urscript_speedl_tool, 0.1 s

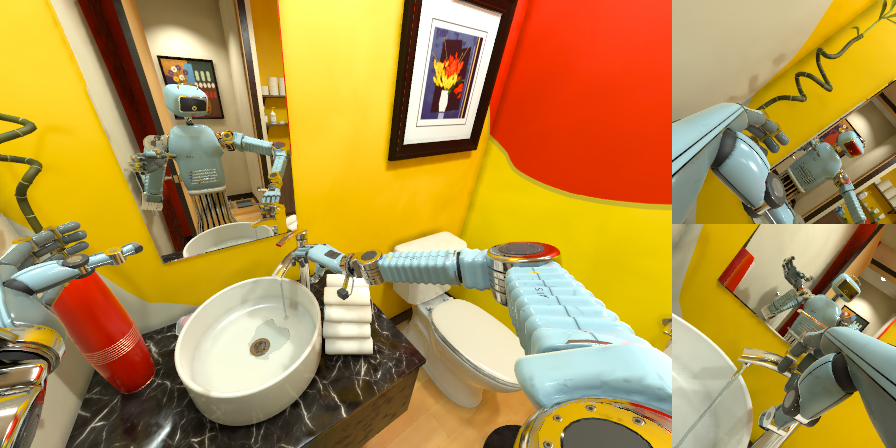R -88 466 566, -28 93 22, -75 -36 56, 52, tips 23 65 128, 26 145 126, 6 123 126, -13 126 124, -25 128 109. L -358 177 288, 33 -7 94, 95 4 -32, 108, tips 16 -23 126, 25 -155 127, 7 -155 127, -11 -156 122, -28 -156 103. Camera 706, 0 46 89, 100 0 0

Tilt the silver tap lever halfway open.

speedl(in_tool([-0.016, -0.174, -0.084, 0.00, 0.00, 0.01]), a=5) # right
rq_move(1) # right
set_thumb([-0.009, -0.055, -0.017]) # right
set_index([0.000, 0.000, 0.000]) # right
set_middle([0.003, -0.028, 0.012]) # right
set_ring([0.005, -0.037, 0.020]) # right
set_little([-0.019, 0.064, -0.052]) # right
speedl(in_tool([-0.001, 0.010, 0.013, -0.01, 0.00, 0.00]), a=5) # left
rq_move(0) # left
set_thumb([0.000, 0.000, 0.000]) # left
set_index([0.000, 0.000, 0.000]) # left
set_middle([0.000, 0.000, 0.000]) # left
set_ring([0.000, 0.000, 0.000]) # left
set_little([0.000, 0.000, 0.000]) # left
